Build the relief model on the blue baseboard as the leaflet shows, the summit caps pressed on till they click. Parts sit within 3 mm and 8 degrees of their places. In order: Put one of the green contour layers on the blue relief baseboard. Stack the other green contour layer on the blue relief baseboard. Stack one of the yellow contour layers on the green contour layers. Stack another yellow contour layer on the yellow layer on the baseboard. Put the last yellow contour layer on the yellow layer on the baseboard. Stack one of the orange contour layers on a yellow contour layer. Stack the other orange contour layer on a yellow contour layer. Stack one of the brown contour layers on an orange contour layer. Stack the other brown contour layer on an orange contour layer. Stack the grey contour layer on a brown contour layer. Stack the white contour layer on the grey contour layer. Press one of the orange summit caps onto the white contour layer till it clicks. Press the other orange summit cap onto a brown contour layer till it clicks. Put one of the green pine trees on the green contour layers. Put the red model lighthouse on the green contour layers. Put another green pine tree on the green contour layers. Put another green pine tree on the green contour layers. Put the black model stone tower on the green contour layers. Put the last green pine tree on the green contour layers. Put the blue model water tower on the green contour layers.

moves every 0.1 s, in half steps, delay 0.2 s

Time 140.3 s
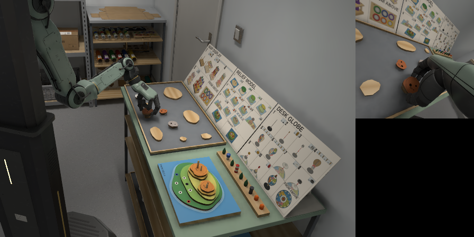C532 R480710598500600501594500466050t519520649i531589650m508589649r487549573e403661532

R544484417498486500500
R547484411498486500500r500501497
R550484410500484500500
R550484410500484498500
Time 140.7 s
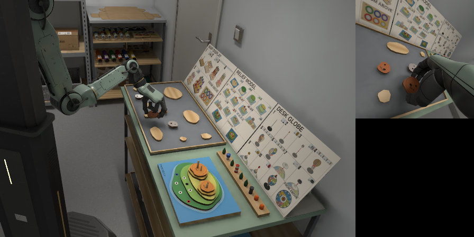C532 R490706580499600500597501476050t519520649i531589650m508589649r487550570e401663522

R549482412500486498500t502519497r500501499
R547484411498486498500
R549484412498486498500
R547484411500486500500
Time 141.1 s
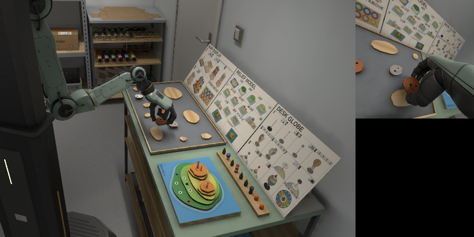C532 R501702560499600501599501489050t519520649i531589650m508589649r487551568e399664515

R547482411500484500500
R550482410498484498500
R550484410498486498500
R549484412498486500500
